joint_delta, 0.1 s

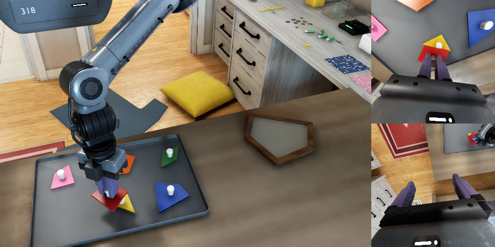R joints 137 -9 144 59 84 60 -120, 590 -253 440, 0 0 -100, 0 100 0, 94. L joints 99 5 -121 79 -62 14 125, 524 30 80, 0 0 -100, 65 76 0, 15. Torso joints 706. Base. Camera 1081 21 717, -73 26 -64, 33 94 1

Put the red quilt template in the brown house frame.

R499500500500500500500500 L532570459580534496359485 B500500500
